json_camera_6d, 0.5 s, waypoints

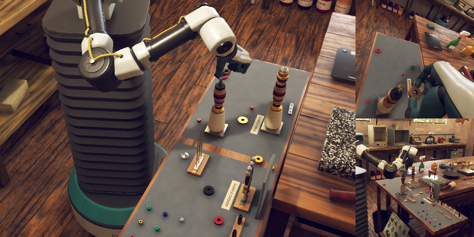R 144 -131 1301, -13 65 75, 74 -44 51, 11, tips 18 28 107, 18 64 108, 6 45 64, -10 42 57, -22 41 52. Base. Camera 1895, 1 -74 -67
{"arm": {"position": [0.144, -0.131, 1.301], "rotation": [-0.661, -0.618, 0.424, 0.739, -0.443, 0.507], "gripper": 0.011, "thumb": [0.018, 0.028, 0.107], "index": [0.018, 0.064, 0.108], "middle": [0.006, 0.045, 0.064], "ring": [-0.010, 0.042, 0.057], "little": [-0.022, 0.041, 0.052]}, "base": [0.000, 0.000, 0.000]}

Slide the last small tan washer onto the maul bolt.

{"arm": {"position": [0.143, -0.134, 1.301], "rotation": [-0.668, -0.617, 0.415, 0.733, -0.452, 0.509], "gripper": 0.008, "thumb": [0.017, 0.029, 0.105], "index": [0.018, 0.060, 0.106], "middle": [0.006, 0.044, 0.067], "ring": [-0.010, 0.042, 0.060], "little": [-0.021, 0.040, 0.053]}, "base": [0.000, 0.000, 0.000]}
